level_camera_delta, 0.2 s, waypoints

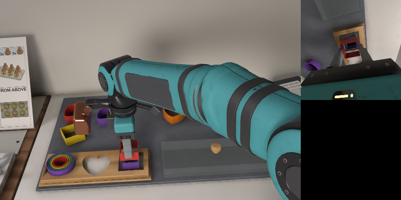R -96 650 725, 0 100 0, 4 0 -100, 48. Camera 734, -3 57 82, 100 6 0

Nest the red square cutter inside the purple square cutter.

R500508500500499500491
